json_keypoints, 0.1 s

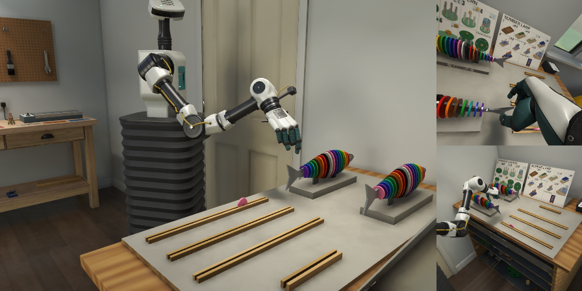R 608 -409 184, 20 11 -97, 55 -83 2, 24, tips 15 20 124, 15 74 125, 6 43 73, -10 41 65, -21 39 59. Base. Camera 654 -1526 439, -25 94 -22, 97 26 -1
{"arm": {"points": [583.3, -422.7, 300.7, 595.3, -391.1, 183.5, 619.7, -427.7, 184.4], "thumb": [15.1, 19.9, 124.0], "index": [15.5, 74.3, 124.9], "middle": [5.9, 43.5, 73.0], "ring": [-9.8, 40.6, 65.2], "little": [-21.5, 39.4, 58.5]}, "base": [0.0, 0.0, 0.000]}

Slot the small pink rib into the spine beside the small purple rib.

{"arm": {"points": [553.4, -443.6, 289.7, 572.4, -417.7, 172.2, 586.1, -456.9, 173.2], "thumb": [15.4, 20.8, 123.9], "index": [15.5, 73.8, 124.9], "middle": [5.7, 43.5, 73.5], "ring": [-9.8, 40.7, 65.7], "little": [-21.3, 39.5, 59.2]}}
